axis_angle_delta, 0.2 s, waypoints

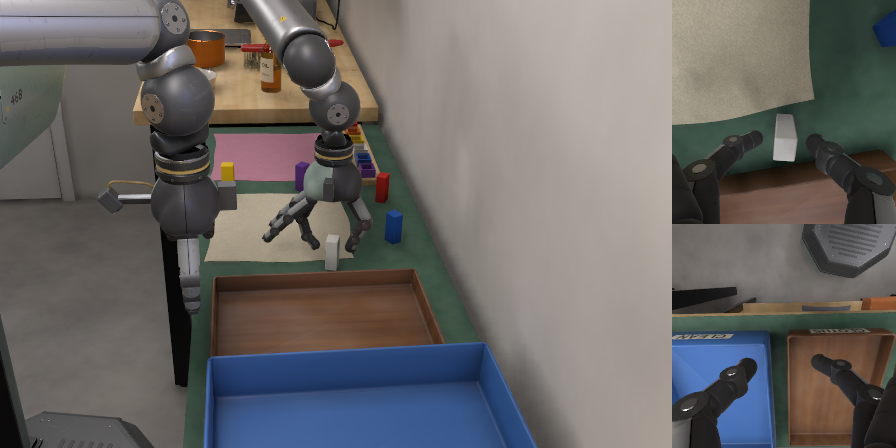R 451 -311 160, 0 0 -100, -26 97 0, 52, tips 0 -35 145, 23 103 129, 0 34 147, -23 103 129. L 600 -4 49, 2 -1 -100, 100 -8 2, 41, tips 0 31 145, 23 -103 129, 0 -28 147, -23 -103 129. Base. Camera 667 -1041 664, -5 87 -49, 100 8 3

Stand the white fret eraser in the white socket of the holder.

right position: 0.0 0.0 0.0; gripper: 5.2; thumb: 0.0 0.1 0.0; index: 0.0 0.0 0.0; middle: 0.0 0.0 0.0; ring: 0.0 0.0 0.0
left position: 0.1 0.1 0.0; gripper: 4.2; thumb: 0.0 0.0 0.0; index: 0.0 0.0 0.0; middle: 0.0 -0.1 0.0; ring: 0.0 0.0 0.0
base: 0.0 0.0 0.0
